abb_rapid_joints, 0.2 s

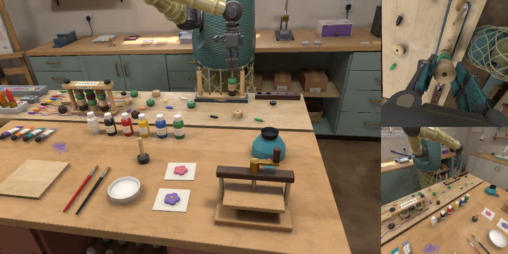R joints 124 29 65 123 -68 -69 2, 556 1 1020, 0 0 -100, -99 16 0, 40. Torso joints 611. Base. Camera 1854 -112 1467, -86 -7 -51, -4 100 -7
MoveAbsJ [124.2,28.9,64.7,123.1,-68.0,-69.0,2.3], vmax, fine, tool0;
g_MoveTo 39.8;
Set_torso [611.3];
Set_base [0.0,0.0,0.0];

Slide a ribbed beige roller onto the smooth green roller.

MoveAbsJ [123.2,28.5,63.5,123.5,-69.7,-67.6,3.1], vmax, fine, tool0;
g_MoveTo 30.1;
